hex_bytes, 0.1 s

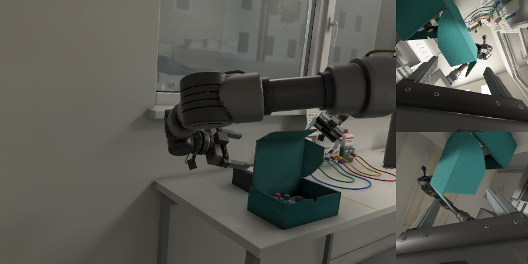R 449 225 1227, -53 38 -76, 78 58 -25, 98. L 149 239 1033, 88 19 44, -21 -66 72, 97. Base. Camera 1248, 1 18 98, 100 -7 0

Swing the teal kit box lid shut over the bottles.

83281C7D88A280782F14C8008008008008008001F1800800800
